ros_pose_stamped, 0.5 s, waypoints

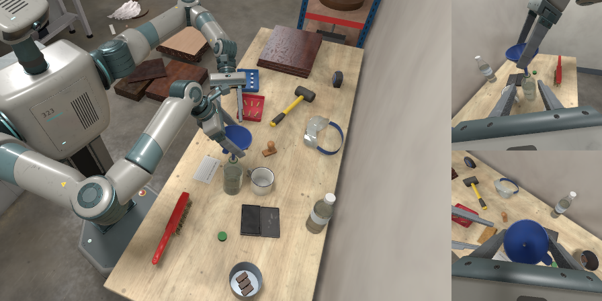R 572 292 304, 38 41 -83, 73 -69 0, 108. L 482 372 274, 58 -62 -53, -73 -69 0, 60. Camera 929 -222 1056, -38 48 -79, 78 62 0
right_pose: {position: {x: 0.5719, y: 0.2918, z: 0.3036}, orientation: {x: -0.878, y: -0.379, z: -0.267, w: 0.116}}
right_gripper: {position: 0.1079}
left_pose: {position: {x: 0.4825, y: 0.3716, z: 0.2740}, orientation: {x: 0.803, y: -0.347, z: 0.445, w: 0.192}}
left_gripper: {position: 0.0597}

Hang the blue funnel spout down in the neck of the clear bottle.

right_pose: {position: {x: 0.5716, y: 0.2909, z: 0.2670}, orientation: {x: -0.879, y: -0.379, z: -0.267, w: 0.116}}
right_gripper: {position: 0.1054}
left_pose: {position: {x: 0.4826, y: 0.3716, z: 0.2740}, orientation: {x: 0.803, y: -0.347, z: 0.445, w: 0.192}}
